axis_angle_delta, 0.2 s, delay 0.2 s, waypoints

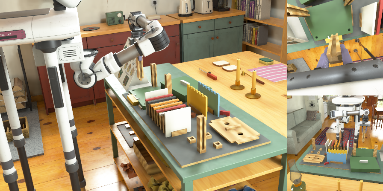R 543 308 283, 0 -1 -100, 14 -99 1, 29. Base. Camera 236 -1453 807, 16 91 -39, 98 -21 -7

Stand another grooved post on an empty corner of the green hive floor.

position: -2.2 9.1 -3.6; rotation: 0.57 -0.56 0.60 0.9; gripper: 1.9
base: -0.1 0.0 0.0
